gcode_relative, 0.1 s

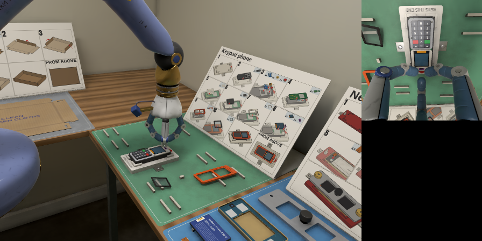R 555 5 867, 0 0 -100, 48 88 0, 15, tips 0 -16 133, 13 7 132, -13 7 132. Camera 205 -632 1293, 48 76 -44, 86 -50 7

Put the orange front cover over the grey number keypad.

G91 G1 X0.2 Y0.1 Z2.6 A0.0 B0.0 C0.0 S15.5
